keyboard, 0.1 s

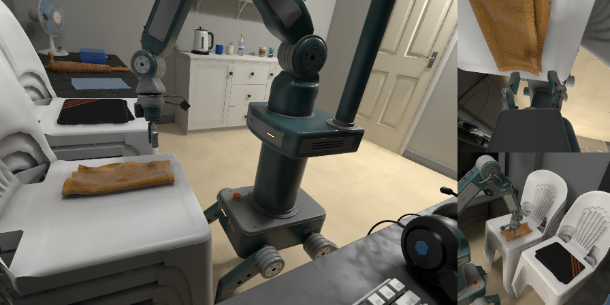R -176 302 636, 9 98 -20, -40 22 89, 45. Base. Camera 1054, 5 44 90, 99 -11 0

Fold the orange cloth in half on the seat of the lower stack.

> a18 r4 s11 i2 j1 z5
